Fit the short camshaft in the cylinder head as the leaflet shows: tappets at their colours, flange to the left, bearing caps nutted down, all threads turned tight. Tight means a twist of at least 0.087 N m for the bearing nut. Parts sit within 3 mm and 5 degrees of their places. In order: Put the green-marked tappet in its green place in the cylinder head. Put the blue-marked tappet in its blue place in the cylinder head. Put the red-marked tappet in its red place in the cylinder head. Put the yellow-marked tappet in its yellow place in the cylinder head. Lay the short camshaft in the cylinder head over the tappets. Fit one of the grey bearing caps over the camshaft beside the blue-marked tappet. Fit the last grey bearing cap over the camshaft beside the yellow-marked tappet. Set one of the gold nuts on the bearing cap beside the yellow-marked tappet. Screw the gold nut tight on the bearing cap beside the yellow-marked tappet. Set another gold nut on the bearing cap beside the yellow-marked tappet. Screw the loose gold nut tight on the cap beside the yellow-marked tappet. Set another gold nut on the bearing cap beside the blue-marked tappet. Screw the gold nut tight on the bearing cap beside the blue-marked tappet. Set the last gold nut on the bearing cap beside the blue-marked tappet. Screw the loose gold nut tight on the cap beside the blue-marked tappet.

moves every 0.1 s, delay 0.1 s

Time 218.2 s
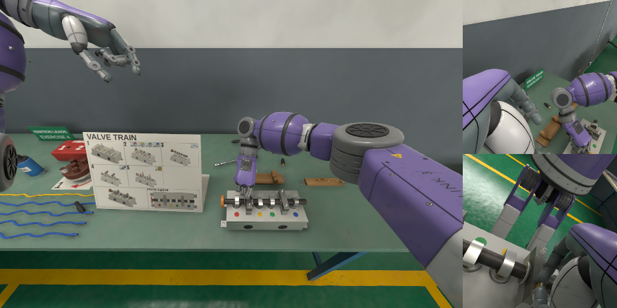C543 R515618328499600495474495404000t518536606i518556608m506543568r490540560e562549303 L445523337549577459436500423025t515481625i515425625m506457574r490460566e403541289 E500542

R500500501501528501500
R500500501501528501500m500500497r500501498e529498491
R500500501500528500500
R501500501500528500500
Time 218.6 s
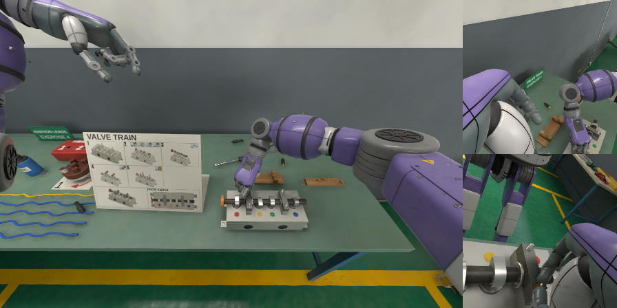C543 R515618329498600497443496418000t518536606i518556608m506543565r490541558e574550300 L445523337549577459436500423025t515481625i515425625m506457574r490460566e403541289 E500542

R501500501500527500500m500501499r500501499
R501500501500528500500e527496488
R501500501500528501500
R501500501500527501500
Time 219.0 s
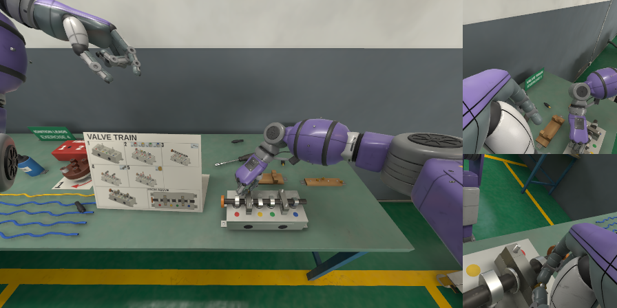C543 R515618329497600498416496447000t518536606i518556608m507544563r490542556e584549296 L445523337549577459436500423025t515481625i515425625m506457574r490460566e403541289 E500542

R501500501500527500500
R501500501500528500500e519489490
R501500501500528500500
R502500502500528499500
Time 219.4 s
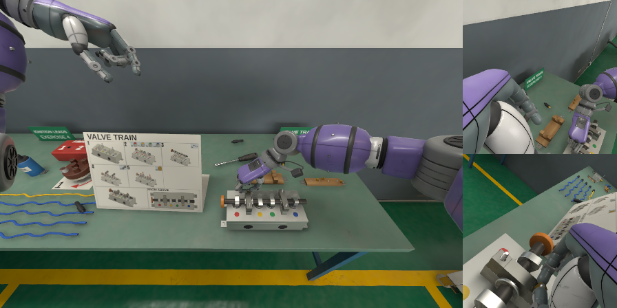C543 R515618329495600500401495488000t517536606i518556608m507544563r490542556e593546291 L445523337549577459436500423025t515481625i515425625m506457574r490460566e403541289 E500542

R502500502500528499500
R502500503500527500500
R502500502500524500500e501478501
R502500502500518500500
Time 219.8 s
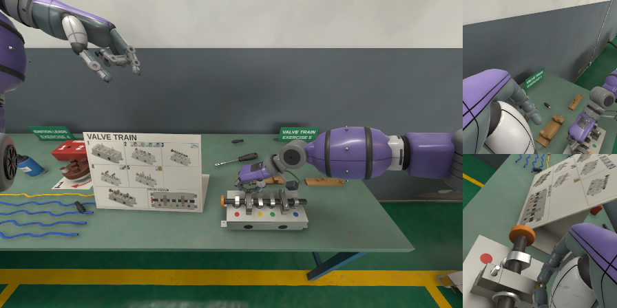C543 R515618329496600501404496527000t517536606i518556608m507544563r490542556e597539289 L445523337549577459436500423025t515481625i515425625m506457574r490460566e403541289 E500542

R502500502500510500500e499490501
hold
R501500502500501499500
hold
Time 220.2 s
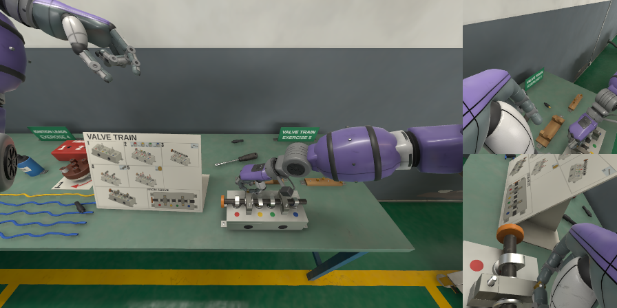C543 R515618329495600502409495542000t517536606i518556609m507544563r490542556e597535289 L445523337549577459436500423025t515481625i515425625m506457574r490460566e403541289 E500542

hold
R501500501t503516490i504484489r500501500
Rt501506497i501494497
R501500500t500499500i500501500r500499500
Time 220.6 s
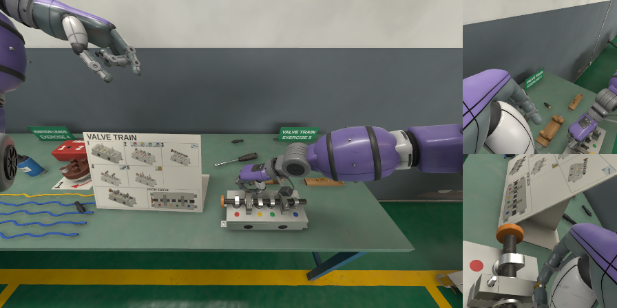C543 R515618329495600502410495543000t517536606i518556609m507544563r490542556e597535289 L445523337549577459436500423025t515481625i515425625m506457574r490460566e403541289 E500542

R500500500t500498500r500499500
R500500500t500498500i500502500
Rt500497500i500502500
R500500499t500494501i499507499m500500502r500500502
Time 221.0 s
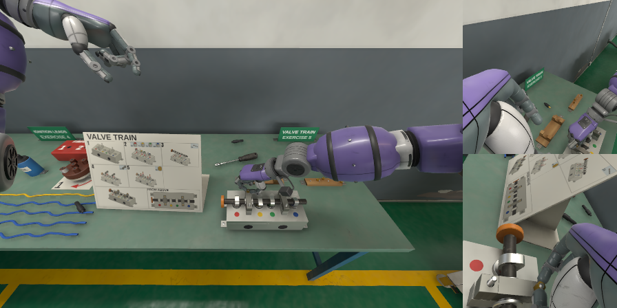C543 R515618329496600502410495543002t517534607i518557609m507544563r490542556e597535289 L445523337549577459436500423025t515481625i515425625m506457574r490460566e403541289 E500542

Rt500495500i499507499m500499506r500499505
Rt500499499i499505499m500498507r500499505
Rt500501499i500501500m500499507r500499506
R500500500500499500500m500500505r500499505
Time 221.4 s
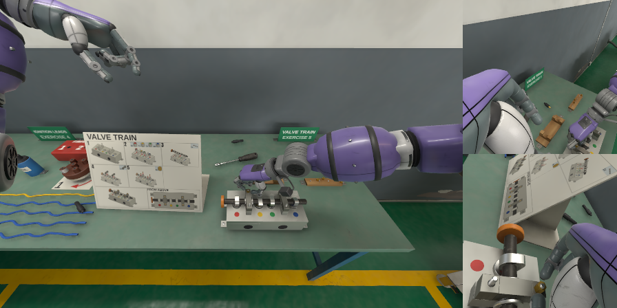C543 R515618329496600502410496543010t517528607i518564608m507544567r490541559e597535289 L445523337549577459436500423025t515481625i515425625m506457574r490460566e403541289 E500542

R500500500500493500500m500501504
R500500501500487500500r500500502
R499500502500479500500e500517499
R499500500500473500500r500500501
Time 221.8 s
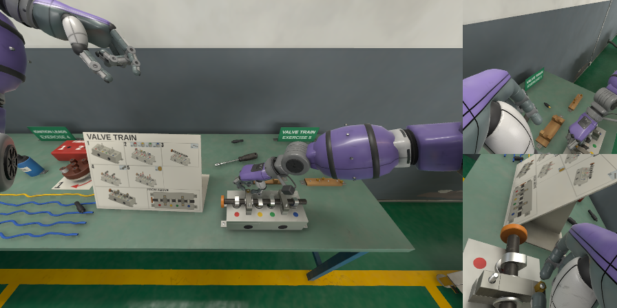C543 R515618329496600502406496534009t517530606i518564608m507543574r490540565e596535290 L445523337549577459436500423025t515481625i515425625m506457574r490460566e403541289 E500542

R500500499500474500500
R499500499500478501500
R499500500500487501500
hold
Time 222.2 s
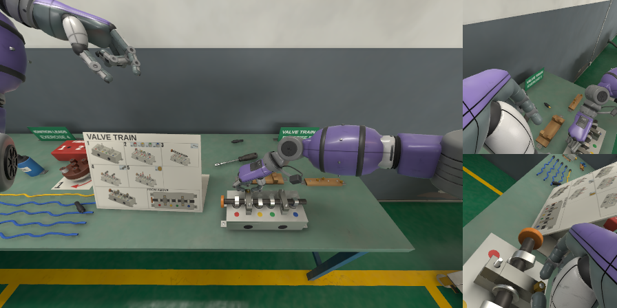C543 R515618329495600500400496501009t517530606i518564608m507544574r490540566e595544290 L445523337549577459436500423025t515481625i515425625m506457574r490460566e403541289 E500542

R500500500
hold
Rt500501501i500498500
Rt500505500i500495500
hold
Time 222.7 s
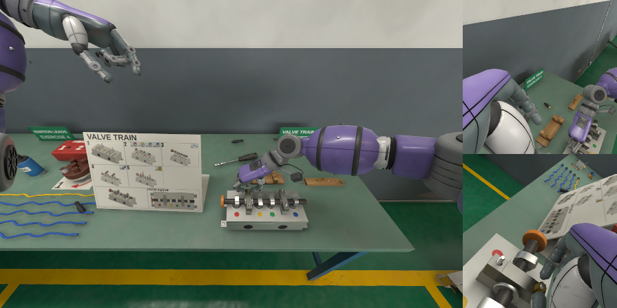C543 R515618329495600500400495497009t517530606i518564608m507544574r490540566e594545290 L445523337549577459436500423025t515481625i515425625m506457574r490460566e403541289 E500542

Ri501495500
Rt501501500i501495500
Rt501497500i501495500
Rt500498500i500499500
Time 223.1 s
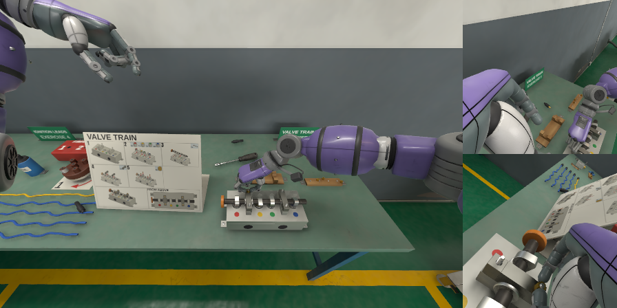C543 R515618329495600500400495497002t517534606i519558608m507544574r490540566e594545290 L445523337549577459436500423025t515481625i515425625m506457574r490460566e403541289 E500542

Rt500505497i501494496m500500499r500500499
Rt501514493i502487491m500500497r500500497
Rt502520488i504482486
Ri503482487m500500497r500500497
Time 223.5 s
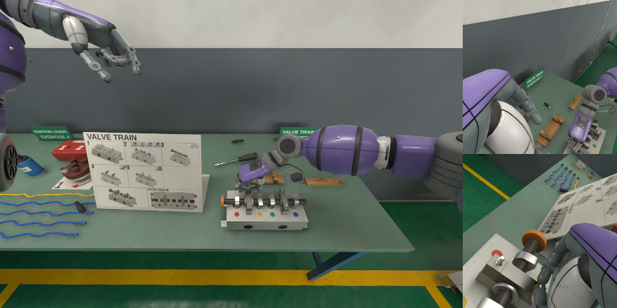C543 R515618329495600500400495497000t518534606i520556608m507544573r490540565e594545290 L445523337549577459436500423025t515481625i515425625m506457574r490460566e403541289 E500542

R500500499500505500500t502520488i502480486m500500497r500500497
R501501500500512499500t503520488m500500497
R501501500500517500500m500500497r500500497
R501501500500520500500m500500497r500501497
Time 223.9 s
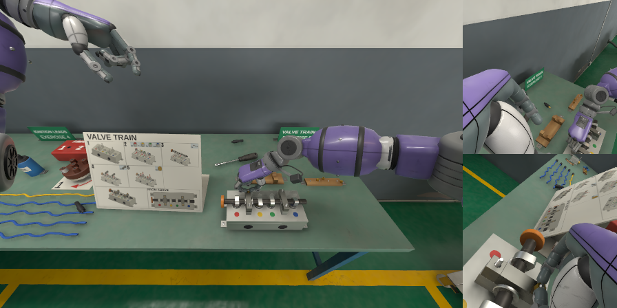C543 R515618329495600500400495504000t517535606i519556608m507544569r490540561e595543290 L445523337549577459436500423025t515481625i515425625m506457574r490460566e403541289 E500542

R501501501500521500500e502479501
R501501501500521499500i504481486m500500497r500501498
R501501500500521500500e499483502
R501501500500521500500t506520488m500501498r500501498
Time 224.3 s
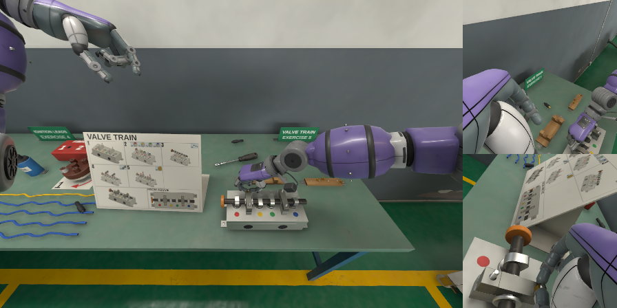C543 R515618329496600502405496532000t515535606i519556608m507544566r490541558e596536290 L445523337549577459436500423025t515481625i515425625m506457574r490460566e403541289 E500542

R501502500500522500500
R501502500500522500500
R502501501500523500500
R502501501500523500500
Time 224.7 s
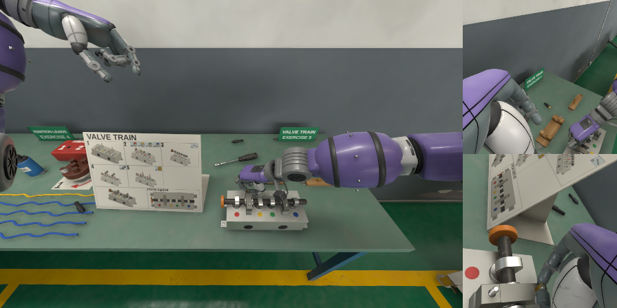C543 R515618329496600503419495558000t514535606i519556608m507545564r490542556e599539287 L445523337549577459436500423025t515481625i515425625m506457574r490460566e403541289 E500542

R502501501500523500500
R503501501500523500500
R503501501500522500500
R504501501500523499500t509520487m500501499r500501500e493511502
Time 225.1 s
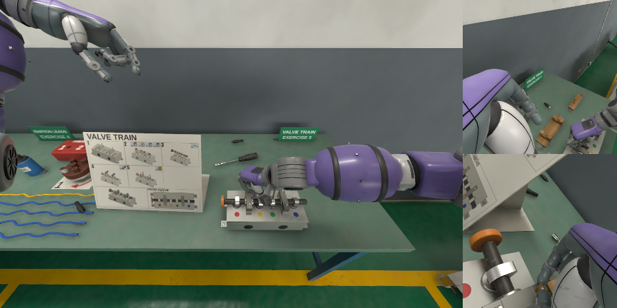C543 R515617329497600504440495580000t513535606i519556608m507545564r490542556e600547285 L445523337549577459436500423025t515481625i515425625m506457574r490460566e403541289 E500542

R504501501500521499500e492508504
R505501501500518500500
R505501501499513500500
hold
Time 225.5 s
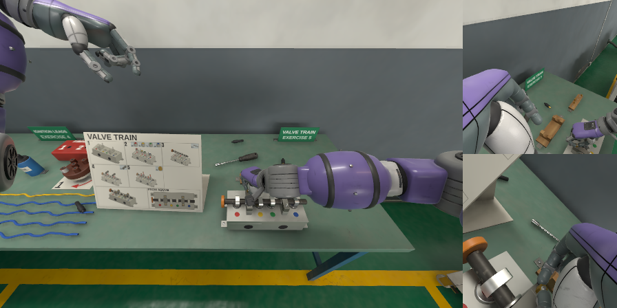C543 R515618329498600505461494592001t512535606i519556609m507546563r490543556e597552286 L445523337549577459436500423025t515481625i515425625m506457574r490460566e404541289 E500542

Rt510521486
hold
Rt509518489i504483488
Rt504508496i501492496
R504502501t499500500i500501500
Rt499499500
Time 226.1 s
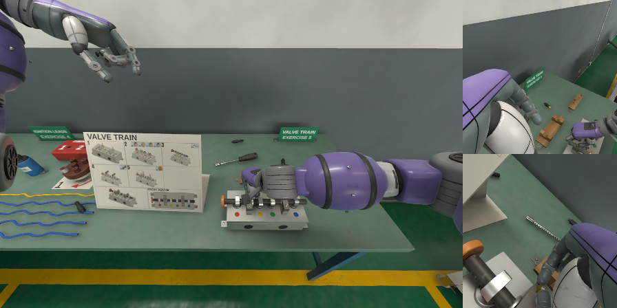C543 R515618329498600505469495595001t513535606i519556609m507546563r490543556e597552287 L445523337549577459436500423025t515481625i515425625m506457574r490460566e404541289 E500542

R501501500t499498500i500502500
Rt500497500i500502500
Rt500495501i499505500m500500501
Rt502496500i499508499m500499505r500498505
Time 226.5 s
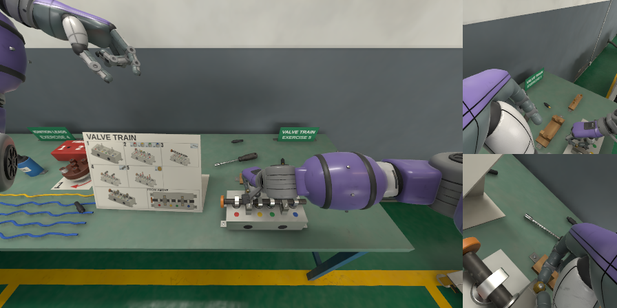C543 R516618329499600504469495595004t512533606i518558609m507546563r490543556e596552287 L445523337549577459436500423025t515481625i515425625m506457574r490460566e403541289 E500542

Rt503498500i499505499m500498507r500499505
Rt504500499m500498507r500499505
Rt503500500m500500506r500499505
Rt502499500i500501500m500500504r500499505
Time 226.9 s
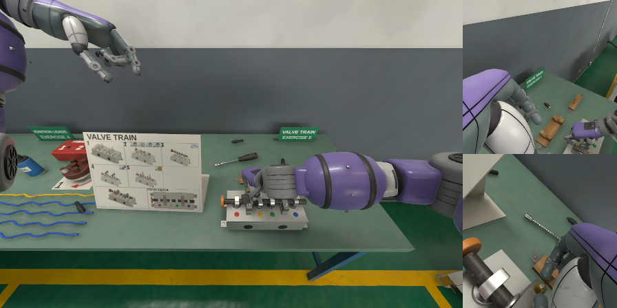C543 R516618329499600504469495595009t515529606i518565608m507544569r490542561e596552287 L445523337549577459436500423025t515481625i515425625m506457574r490460566e403541289 E500542

R500495500m500500503
R501489500
R511486504500503500500
R524487509500506500500
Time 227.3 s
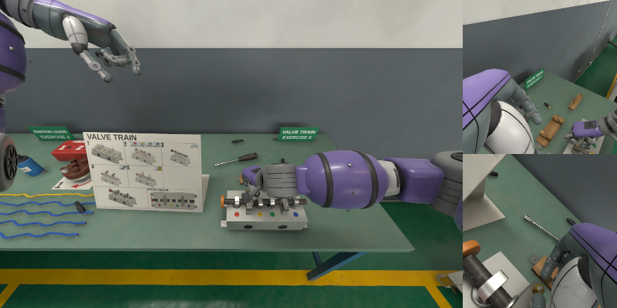C543 R516616329499600504469495595011t517529606i517565608m507543574r490541566e597551287 L445523337549577459436500423025t515481625i515425625m506457574r490460566e403541289 E500542

R539488514500510500500e521487484
R551489518500515500500e524486480
R558491521500520500500e523489479
R562494522500524500500e520492480
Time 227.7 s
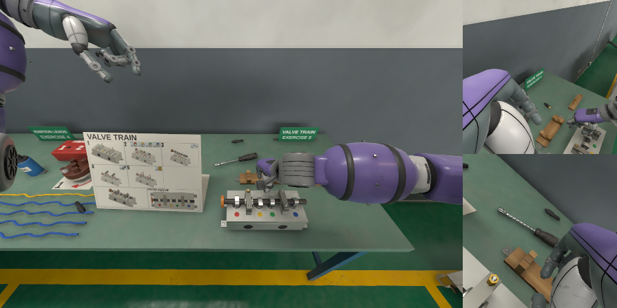C543 R530611334499600505483495598011t517529606i517566608m507543574r490541566e604547281 L445523337549577459436500423025t515481625i515425625m506457574r490460566e403541289 E500542

R563496523500526500500e516494482
R561498522500527499500e511496486
R561503522500527499500e507499490
R560509521500527499500e504502494
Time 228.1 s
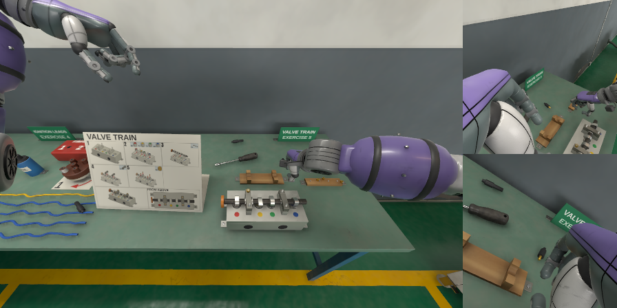C543 R553609342500600505513495599011t517529606i517566608m507543574r490541566e611544273 L445523337549577459436500423025t515481625i515425625m506457574r490460566e403540289 E500542

R559518521500527500500e500506499
R555526521501525500500e496509503
R549536518501522499500e492514507
R542542516501519499500e488518510
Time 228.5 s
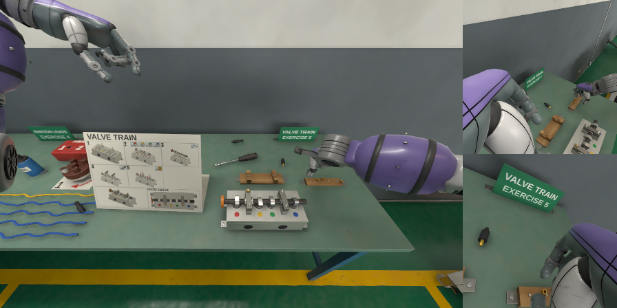C543 R577614351502600504549496587011t517529606i517566608m507543574r490541566e612546272 L445523337549577459436500423025t515481625i515425625m506457574r490460566e403541289 E500542

R535544512500514499500e487519510
R527537510500508500500e489516508
R518527507
R512520505
